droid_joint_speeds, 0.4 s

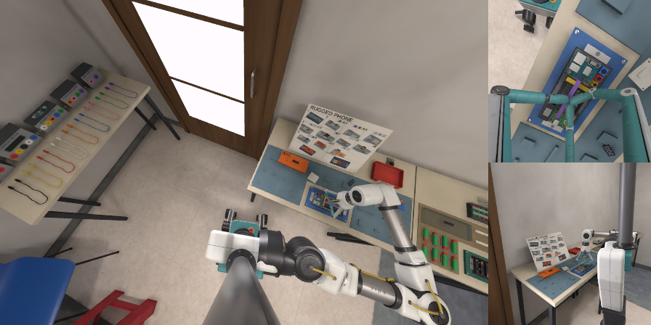R joints 112 108 -106 124 -95 92 -148, 300 -446 21, 0 0 -100, 97 -26 0, 3, tips 0 -9 168, 5 4 167, -7 4 167. Torso joints 273. Base. Camera 119 -2 949, 36 6 -93, 15 -99 -1

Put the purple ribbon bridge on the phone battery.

[-0.01, 0.00, 0.00, 0.00, -0.01, -0.01, 0.00, 1.00, 0.000, 0.000, 0.000, 0.000, 0.000, 0.000, 0.000, 0.000, 0.000, 0.000, 0.000, 0.000, 0.000]
